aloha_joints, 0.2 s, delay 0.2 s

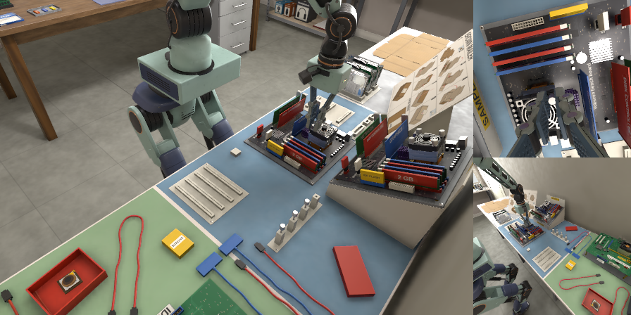R joints 15 26 32 114 -19 45 -65, 456 86 95, 0 0 -100, -100 -5 0, 10. Torso joints 312. Base. Camera 771 -612 630, -47 55 -69, 73 68 5
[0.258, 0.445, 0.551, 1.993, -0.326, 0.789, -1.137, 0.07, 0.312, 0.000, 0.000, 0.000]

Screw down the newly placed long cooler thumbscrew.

[0.073, 0.407, 0.326, 1.994, -0.183, 0.761, -0.294, 0.00, 0.312, 0.000, 0.000, 0.000]
